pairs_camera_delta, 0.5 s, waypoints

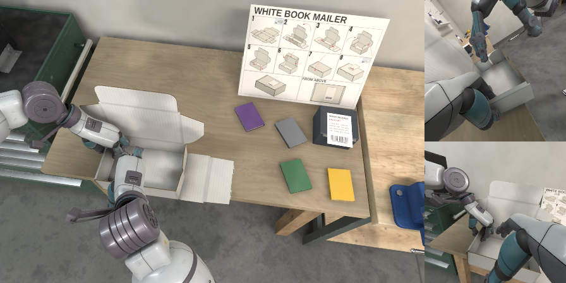R -238 103 727, -42 28 86, 18 -91 38, 119, tips 21 -16 151, 30 130 154, 6 131 154. L -317 34 869, -9 46 88, -100 -8 -6, 5, tips 22 -48 151, 29 -72 154, 5 -75 154. Base. Camera 1698, 2 -46 -89

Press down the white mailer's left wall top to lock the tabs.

R: position x=-104 y=+12 z=+28 rotation rx=+3.2 ry=+6.7 rz=-3.0 thumb thumb_x=+0 thumb_y=+1 thumb_z=+0 index index_x=+0 index_y=+0 index_z=+0 middle middle_x=+0 middle_y=+0 middle_z=+0 | L: position x=+0 y=+0 z=+0 rotation rx=+0.1 ry=-0.1 rz=-0.1 grip=-5 thumb thumb_x=+2 thumb_y=-24 thumb_z=-10 index index_x=+0 index_y=+18 index_z=-7 middle middle_x=+1 middle_y=+12 middle_z=-5 | base forward=+0 left=+0 turn_left=+0.0
